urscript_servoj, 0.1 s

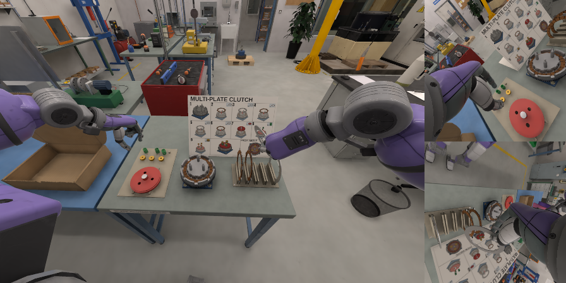R joints 71 52 -57 127 80 -69 -82, 411 -79 1137, 75 17 -64, -54 72 -44, 0, tips 15 41 124, 22 53 125, 6 52 125, -10 43 55. L joints 49 98 -54 120 78 -40 17, 368 381 1072, 0 0 -100, -98 22 0, 22, tips 15 -21 125, 15 -72 126, 6 -43 74, -10 -40 66. Torso joints 539. Base. Head 14 45. Camera 83 19 1437, 69 17 -70, 24 -97 0
servoj([1.2358, 0.9044, -1.0007, 2.2088, 1.3953, -1.2122, -1.4275]) # right
rq_move(255) # right
set_thumb([0.015, 0.041, 0.124]) # right
set_index([0.022, 0.053, 0.125]) # right
set_middle([0.006, 0.052, 0.125]) # right
set_ring([-0.010, 0.043, 0.055]) # right
servoj([0.8481, 1.7143, -0.9464, 2.0945, 1.3685, -0.7017, 0.2980]) # left
rq_move(198) # left
set_thumb([0.015, -0.021, 0.125]) # left
set_index([0.015, -0.072, 0.126]) # left
set_middle([0.006, -0.043, 0.074]) # left
set_ring([-0.010, -0.040, 0.066]) # left
set_torso([0.539])
set_base([0.000, 0.000, 0.0000])
set_head([0.2401, 0.7791])

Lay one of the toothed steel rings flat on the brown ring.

servoj([1.2683, 0.8353, -1.0785, 2.2629, 1.2846, -1.2393, -1.4464]) # right
set_thumb([0.017, 0.070, 0.109]) # right
set_index([0.020, 0.040, 0.119]) # right
set_middle([0.005, 0.037, 0.116]) # right
set_ring([-0.010, 0.043, 0.056]) # right
servoj([0.8471, 1.7135, -0.9476, 2.0933, 1.3686, -0.7008, 0.2972]) # left
rq_move(199) # left
set_thumb([0.015, -0.021, 0.124]) # left
set_index([0.016, -0.073, 0.125]) # left
set_base([0.000, 0.000, 0.0001])
